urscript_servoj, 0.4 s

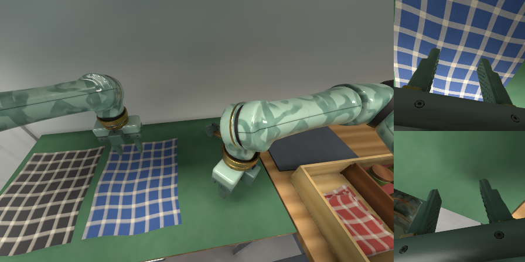R joints 97 39 -90 137 122 -111 94, 341 -127 110, 0 -1 -100, 63 -78 0, 51. L joints 103 33 -97 98 121 -101 96, 513 142 95, 0 1 -100, -1 -100 -1, 51. Torso joints 256. Base. Head -10 46. Camera 180 -14 492, 68 -12 -72, -17 -98 0
servoj([1.6984, 0.6812, -1.5662, 2.3829, 2.1370, -1.9358, 1.6460]) # right
rq_move(136) # right
servoj([1.7898, 0.5795, -1.6993, 1.7187, 2.1163, -1.7579, 1.6671]) # left
rq_move(137) # left
set_torso([0.256])
set_base([0.000, 0.000, 0.0000])
set_head([-0.1758, 0.8019])

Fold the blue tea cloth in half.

servoj([1.7160, 0.3457, -1.6187, 2.1881, 2.0928, -1.8665, 2.0260]) # right
servoj([1.7616, 0.5360, -1.6883, 1.6113, 2.1009, -1.7527, 1.6036]) # left
set_torso([0.257])
